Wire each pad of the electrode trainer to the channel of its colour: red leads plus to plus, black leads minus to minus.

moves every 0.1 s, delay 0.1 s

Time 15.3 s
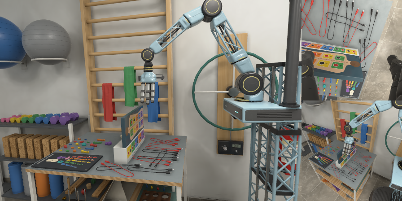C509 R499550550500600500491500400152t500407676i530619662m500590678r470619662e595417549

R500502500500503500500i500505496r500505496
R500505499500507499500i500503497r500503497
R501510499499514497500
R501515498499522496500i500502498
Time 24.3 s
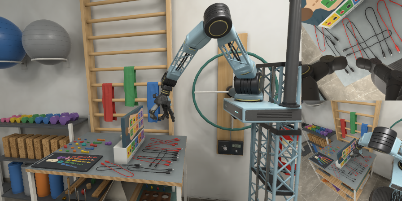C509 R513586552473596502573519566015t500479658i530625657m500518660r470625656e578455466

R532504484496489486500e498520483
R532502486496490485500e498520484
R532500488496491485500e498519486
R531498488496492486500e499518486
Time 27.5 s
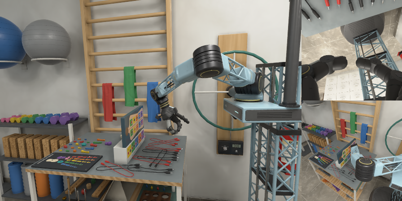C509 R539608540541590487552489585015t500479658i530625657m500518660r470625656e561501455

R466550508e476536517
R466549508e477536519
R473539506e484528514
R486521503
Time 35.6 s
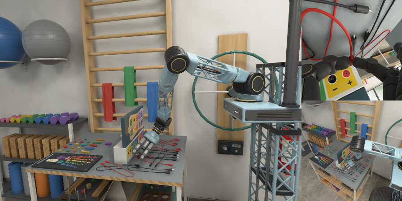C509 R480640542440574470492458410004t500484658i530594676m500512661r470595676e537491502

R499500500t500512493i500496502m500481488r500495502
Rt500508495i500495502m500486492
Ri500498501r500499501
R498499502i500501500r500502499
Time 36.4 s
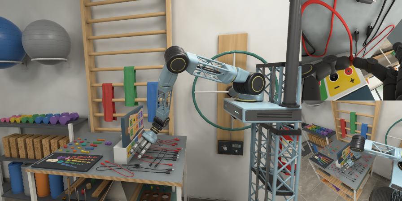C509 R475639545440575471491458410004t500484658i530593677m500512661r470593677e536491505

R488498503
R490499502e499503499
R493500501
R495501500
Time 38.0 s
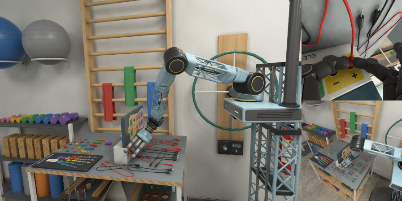C509 R468639546440574470493458409004t500484658i530594677m500512661r470593677e535493506

R499499498500497501500
R497499499t500510494i500501500m500484489r500501500
R496500500t500512493m500481488
R495500500t500513492m500479486
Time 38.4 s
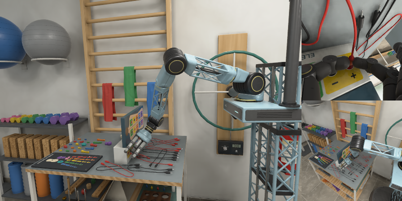C509 R467639546440574469496458409004t500484658i530594677m500512661r470594677e535493507

R495500499t500515491m500476484
Rt500516489m500474481
R496499499t500517489m500473480
hold
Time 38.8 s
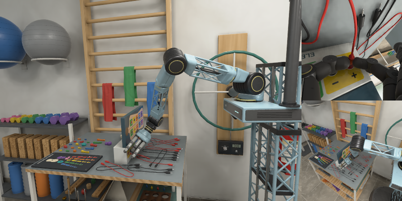C509 R467639546440574469496458409004t500484658i530595677m500512660r470595677e535493507

hold
hold
hold
hold
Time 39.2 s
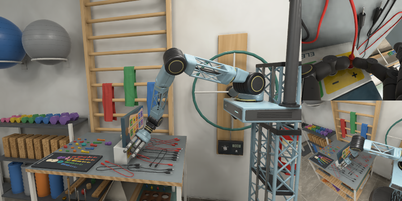C509 R466639547440574469496458409004t500484658i530595677m500511660r470595677e535493507

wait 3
Rt500519487m500471478
Rt500520487m500470477
R497500498t500520486
R496500498
hold
hold
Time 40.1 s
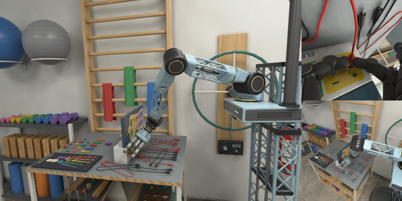C509 R466639547440574469496458409004t500484658i530595677m500511661r470595677e535493507

hold
R498499498
hold
hold
R497500498
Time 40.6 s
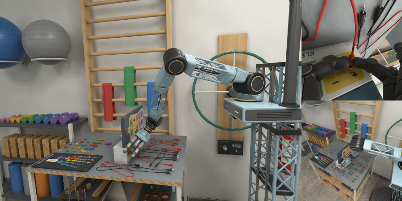C509 R465639547440574469496458409004t500484658i530595677m500511661r470595677e535493507

R495500499
R497499498
R499499498t500516489m500474482
Rt500507496m500489494
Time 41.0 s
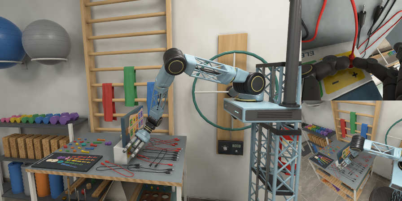C509 R465639547440574469496458409004t500484658i530595677m500511661r470595677e534493508

Rt500499500m500499500
Rm500501500
Rt500499500
Rt500499500m500502500
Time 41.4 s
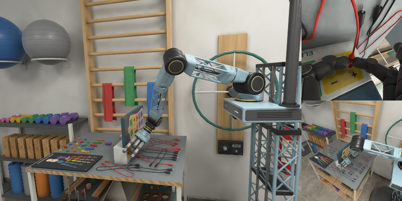C509 R465639546440573469496458409006t500483658i530595677m500512661r470595677e535493507

Rt500497500m500504500
Rt500495500i500509496m500506500r500509496
Rt500497500i500517491r500517491
Ri500518489m500503499r500518489
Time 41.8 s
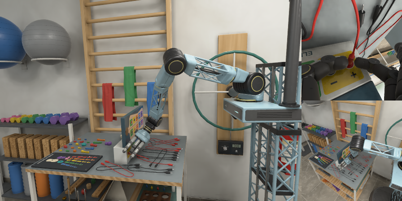C509 R465639546440573469496458409013t500480658i530599675m500516661r470599675e535493507

R501500500i500514491r500514490
R508503497500500495500t500501500i500512491r500512491
R515506495499499490500i500512491r500512491
R512506495499499491500r500509493
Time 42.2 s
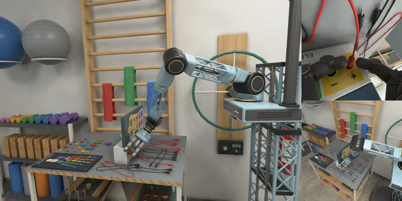C509 R467640545443576469495458409015t500480658i530617663m500518660r470617663e535493507

R505504499500499495500
R500502500i500503498
Rr500503497
R500500500
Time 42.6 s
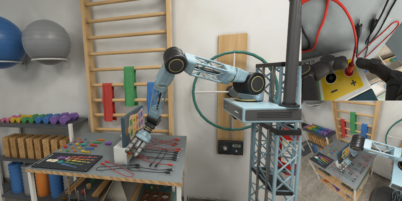C509 R469641545448579468493458409014t500480658i530624657m500518660r470622660e535492508

Rt500501500m500499500r500503497
Rt500505500m500495500
hold
Rt500505500m500495500
Rt500504500m500495500
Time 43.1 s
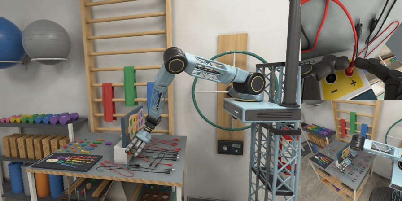C509 R469641545448579468493458409006t500484658i530624658m500514660r470621660e535492508

Rt500504500m500495500
Rt500501498m500496498
Rt500510494i500498502m500484490r500501499
Rt500517488i500494505m500473481r500497502
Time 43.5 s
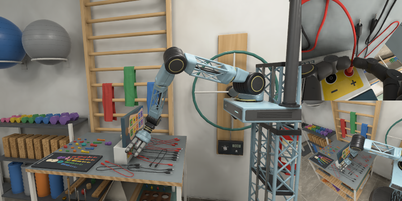C509 R469641545448579468493458409002t500486658i530624658m500511660r470621661e535492508

Rt500520487i500491508m500470478r500494505
Ri500491507r500493505
R498499500i500492506r500495504
R495498500i500493505r500496503
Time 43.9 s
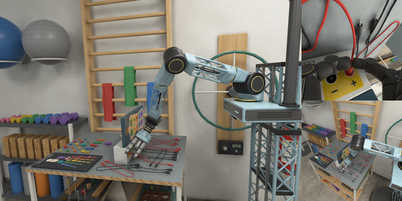C509 R469641545448579468493458409000t500487657i530611668m500509659r470612668e535492508

R492498501r500494504
R489498502r500497502
R489498502
R491499501i500501499r500499501
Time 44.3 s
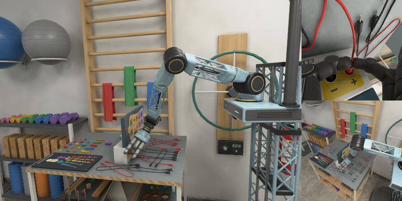C509 R467641545448579468492458409000t500488657i530606671m500510659r470608670e535492508

R490498501
hold
R493498501r500500499
R497499500e500502498
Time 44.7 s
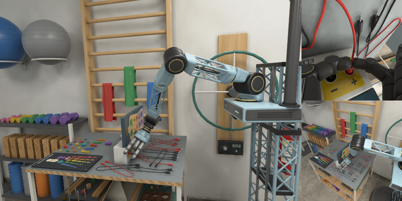C509 R467641545448579468492458409000t500488657i530603674m500510659r470606671e535492508

R501499500r500500499e501501496
R504499499r500494503
R504499499r500492505
Rr500492504
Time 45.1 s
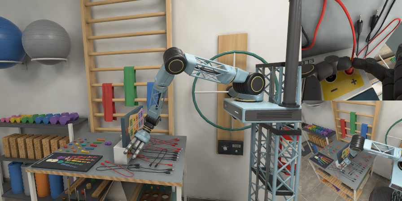C509 R468641545448579468492458409000t500488657i530602674m500509659r470604672e535492507

R503499500500500500500
hold
Rt500519487m500471479r500497501
Rt500517488m500473481r500499500
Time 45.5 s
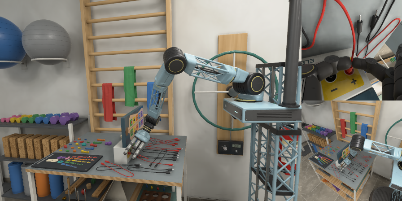C509 R468641545448579468492458410000t500487657i530602674m500509659r470597675e535492508

Rt500509494i500514490m500485490r500511494
Rt500497499i500521484m500502498r500517490
Rt500492501i500519486m500509501r500522486
Rt500492501i500514489m500510501r500519487
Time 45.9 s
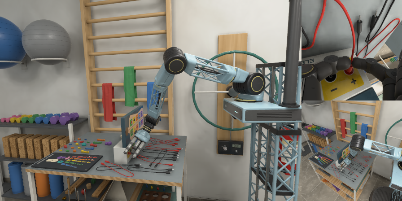C509 R468641545448579468492458410004t500485657i530615665m500512659r470611667e535492507

R502500500t500492500i500509493m500510501r500514490
Rt500497500m500504501
Ri500504497
R503498499t500501500m500498500
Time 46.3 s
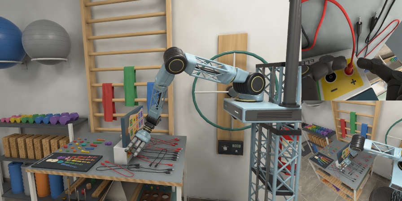C509 R469641545448579468493458409018t500478658i530624658m500520660r470625657e535492507

R509493498500499500500
R519487496501497499500
R531483493502492496500
R540484490503486493500
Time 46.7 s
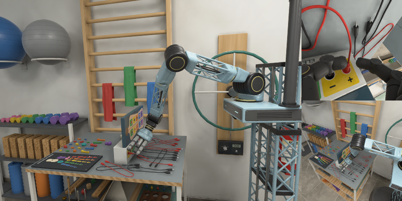C509 R476637543451580466496460409016t500479658i530624658m500518660r470625657e537486505

R544489488505479490500e510484488
R542496488507473488500e508493483
R535499488509469488500e507500479
R528500490510467490500
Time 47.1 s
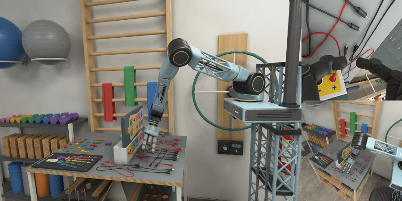C509 R492634538475589462523467408016t500479658i530624658m500518660r470625657e541482499

R524500491511466493500
R522500491510467498500
R520501490508468503500
R516501492504469507500
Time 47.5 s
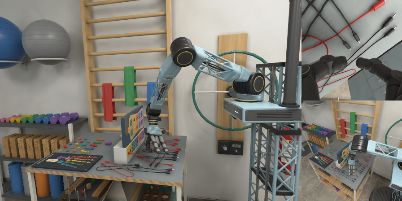C509 R502634534494594467561477424016t500479658i530624658m500518660r470625657e544482491

R509503494500470510500e500501499
R499506497497474511500
R489513500495478510500
R483515502495484508500
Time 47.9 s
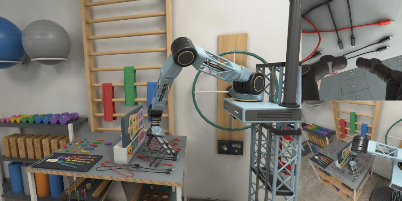C509 R502636533493593463587487452016t500479658i530624658m500518660r470625657e543484493

R486514502496489505500
R491509501498494503500
hold
hold
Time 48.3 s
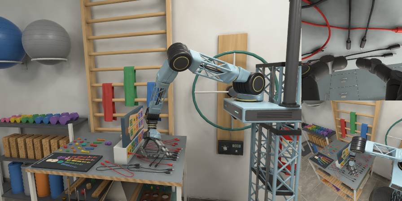C509 R498641533493591459592490463016t500479658i530624658m500518660r470625657e539489497

hold
R503504506497501501500
R505509512494502502500
R506518517493502502500
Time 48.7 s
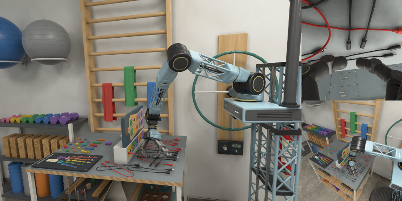C509 R499642534492590457592490462016t500479658i530624658m500518660r470625657e539489498

R506524516494502502500
R504525509496501502500
R502521504e493519506
R498513497
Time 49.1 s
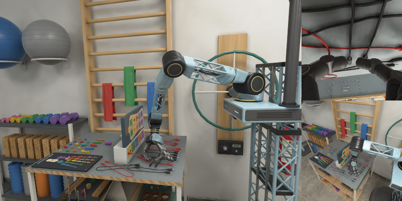C509 R500651539489586451591490461016t500479658i530624658m500518660r470625657e533498509

R497509492
R495504489
R496502488i500498501
R496502487i500501499
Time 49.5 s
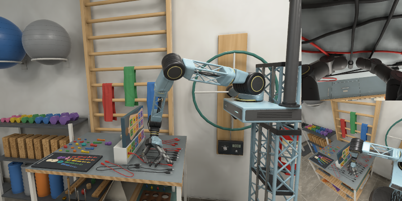C509 R499653535489586451592490461015t500480657i530623658m500518660r470625657e533500507

R496503490i500504496
Rt500500501i500504496
Ri500504496
Rt500499502
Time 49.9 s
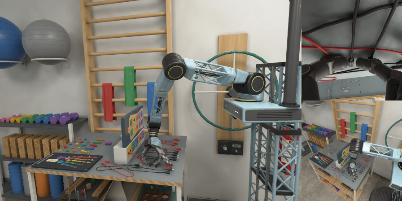C509 R498654533488586451591490461014t500481657i530622659m500518660r470625657e533500506

Ri500505495
hold
R500501498t500498502
R500500496t500498503i500504496
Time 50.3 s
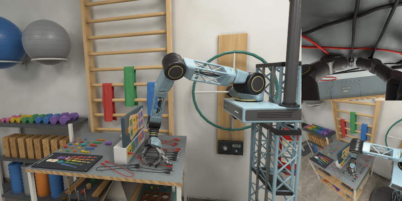C509 R498654533488586451591490461014t500481657i530623659m500518660r470625657e533500506

hold
R500502498
R500503500t500498502
Rt500503500i500502498m500497500
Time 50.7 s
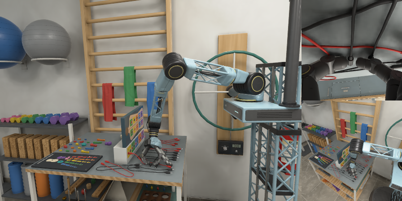C509 R498653532488586451591490461014t500480658i530622659m500518660r470625657e533499505

Rt500505500m500495500
R501503499
Rm500495500
Rt500503500m500495500
